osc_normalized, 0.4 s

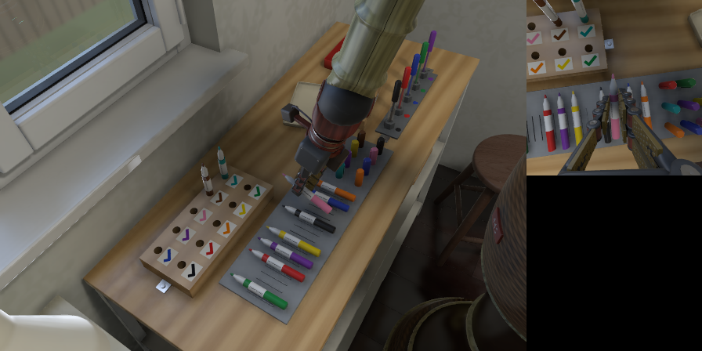R 550 -75 79, 25 -14 -96, -43 -90 2, 14. Camera 463 476 755, 19 -63 -76, -97 -23 -6

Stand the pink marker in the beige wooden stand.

[0.203, 0.073, 0.182, -0.185, -0.359, -0.081, 0.99]
